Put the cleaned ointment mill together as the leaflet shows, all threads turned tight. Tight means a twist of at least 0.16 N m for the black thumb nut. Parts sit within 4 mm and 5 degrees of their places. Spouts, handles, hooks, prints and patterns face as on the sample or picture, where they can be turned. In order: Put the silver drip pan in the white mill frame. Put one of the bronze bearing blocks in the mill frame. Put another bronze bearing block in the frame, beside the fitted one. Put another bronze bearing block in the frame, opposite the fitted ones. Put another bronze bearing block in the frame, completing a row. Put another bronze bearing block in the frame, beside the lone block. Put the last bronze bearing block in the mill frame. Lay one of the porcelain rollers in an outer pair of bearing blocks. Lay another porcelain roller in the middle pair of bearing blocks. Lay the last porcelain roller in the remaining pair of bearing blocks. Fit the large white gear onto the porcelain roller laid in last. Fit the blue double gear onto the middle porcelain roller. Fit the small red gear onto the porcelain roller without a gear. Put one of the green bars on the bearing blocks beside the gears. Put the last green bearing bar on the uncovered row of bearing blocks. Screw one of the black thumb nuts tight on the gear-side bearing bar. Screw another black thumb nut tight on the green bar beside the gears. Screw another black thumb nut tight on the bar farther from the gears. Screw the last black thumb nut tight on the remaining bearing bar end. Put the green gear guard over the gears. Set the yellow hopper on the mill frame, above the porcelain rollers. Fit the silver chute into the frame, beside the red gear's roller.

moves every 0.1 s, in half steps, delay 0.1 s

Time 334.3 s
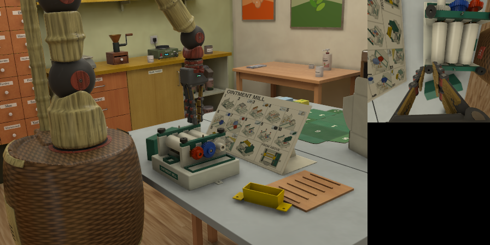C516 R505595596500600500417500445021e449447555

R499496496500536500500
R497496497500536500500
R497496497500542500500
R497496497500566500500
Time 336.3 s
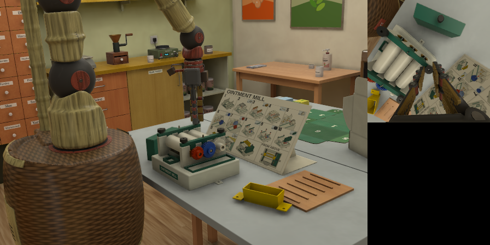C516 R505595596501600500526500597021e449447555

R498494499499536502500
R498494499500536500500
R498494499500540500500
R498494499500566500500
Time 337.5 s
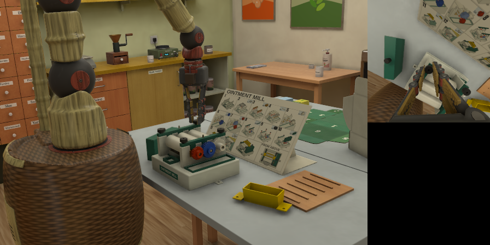C516 R505595596500600500585500448021e449447555

hold
hold
R500494498500492500500
R500496498500454502500
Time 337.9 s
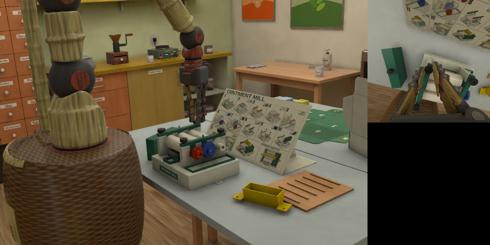C516 R505595596500600500581499441030e449447555

R500498498500414502500
R500498498500394500500
R497498497500388500500
R497498497500386500500
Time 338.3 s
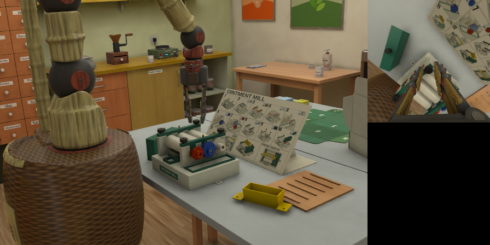C516 R505595596500600500600500498030e449447555

R499498496502388500500
R500496498502388500500
R500496498500388500500
R500496498500388500500
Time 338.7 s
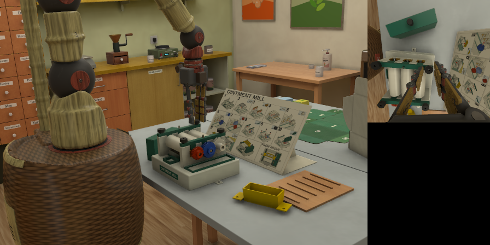C516 R505595596500600500568500573030e449447555

R500498498500388500500
R499498496500388500500
R499496496500388500500
R500496498500388500500
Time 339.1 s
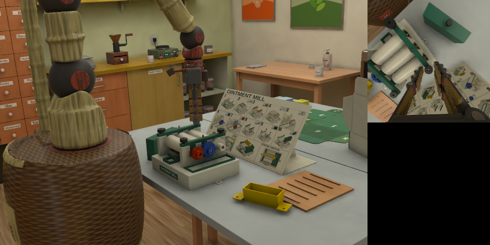C516 R505595596500600500492500600030e449447555

R500496498500388500500
R500498498500388500500
R500498498500388500500
R499498496500388500500
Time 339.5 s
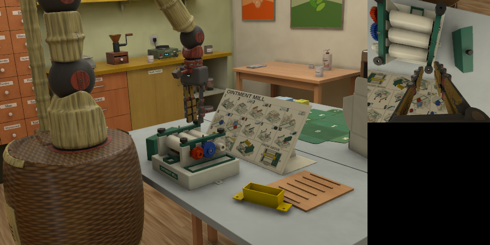C516 R505595596500600499415500552030e449447555

R499496496500388500500
R500496498500388500500
R500496498500388500500
R498498499500388502500
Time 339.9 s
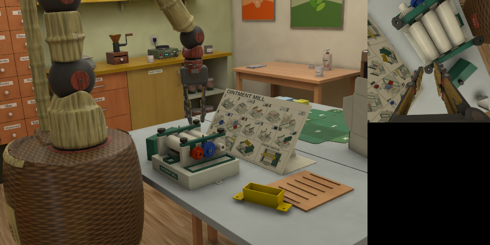C516 R505595596500600499404500472030e449447555

R498498499500388502500
R500496498502388500500
R499496496502396500482
R499496496500436500500
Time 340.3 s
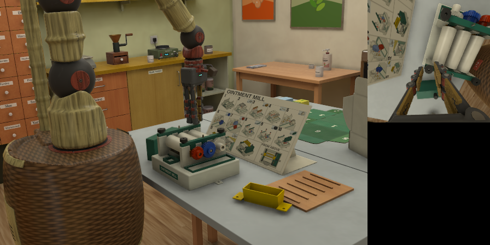C516 R505595596500600500455500411030e449447555

R500498498500476500500
hold
hold
hold
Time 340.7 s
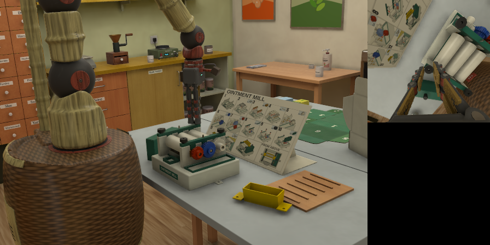C516 R505595596500600500464500407023e449447555

hold
hold
hold
R499496496500548500500
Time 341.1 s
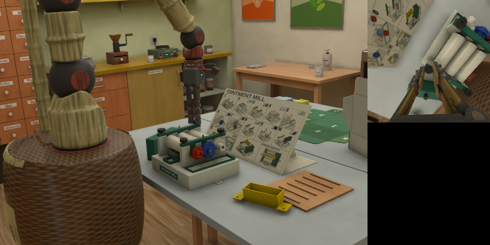C516 R505595596500600500464500407021e449447555

R499496496500594500500
R499496496500610500500
R497496497500612500500
R497496497500614500500
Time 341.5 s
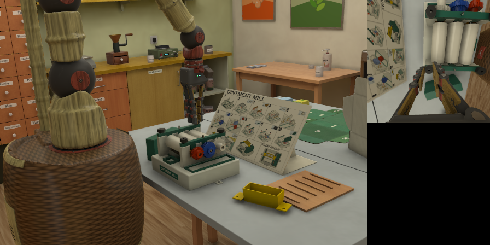C516 R505595596500600500410500456021e449447555

R497496497500614500500
R497496497500614500500
R497496497500614500500
R497496497500612500500
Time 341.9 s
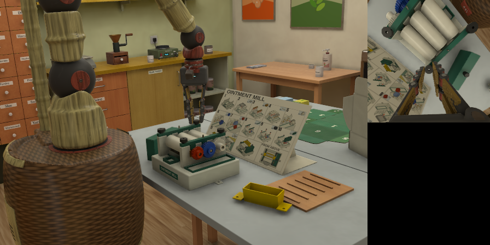C516 R505595596500600500404500527021e449447555

R497496497500612500500
R497496497498614500500
R498496499498614500500
R498496499500614500500
